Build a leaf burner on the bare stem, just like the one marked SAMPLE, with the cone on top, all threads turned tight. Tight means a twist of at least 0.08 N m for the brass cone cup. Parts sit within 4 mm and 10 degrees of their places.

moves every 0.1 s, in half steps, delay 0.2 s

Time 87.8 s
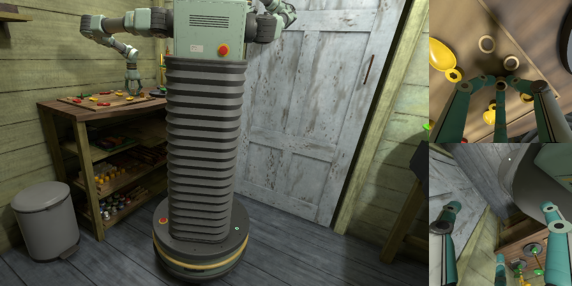C523 R534487557500600500400500508142t500418647i571541647m429541647e593454583 L377571604500600500570500571021t500519646i516491646m484491646e355485543

L513376509
L521360516
L527348520498498499500
L532344524
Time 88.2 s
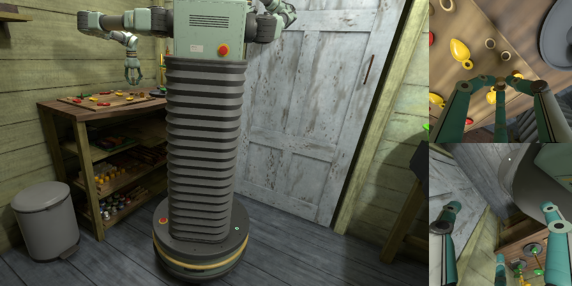C523 R534487557500600500400500508142t500418647i571541647m429541647e593454583 L378556605500600501570500571021t500519646i516491646m484491646e354481540

L534344525498496499500e517460547
L535346527e522450555
L540348533499496502500
L550358540
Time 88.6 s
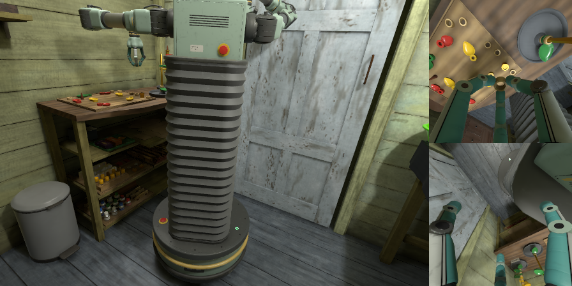C523 R534487557500600500400500508142t500418647i571541647m429541647e593454583 L384524610501600500569499572021t500519646i516491646m484491646e355476545

L572380559499498502500
L589408575500498500500
L602444586500498500500
L600472584500498500500
